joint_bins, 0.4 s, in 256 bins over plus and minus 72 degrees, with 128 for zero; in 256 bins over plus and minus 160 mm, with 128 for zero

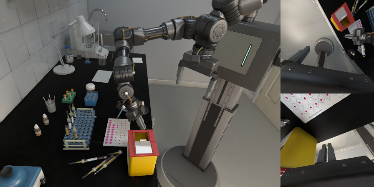R joints 80 33 -106 88 -52 18 28, 505 -156 91, -18 47 -86, -89 -46 -6, 6. L joints 142 -5 -130 104 -34 41 -159, 457 12 389, 0 0 -100, 0 -100 0, 110. Torso joints 862. Camera 998 235 705, -63 -55 -55, -70 71 9

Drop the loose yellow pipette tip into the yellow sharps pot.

146 120 133 138 110 117 152 0 128 128 128 128 128 128 128 255 128
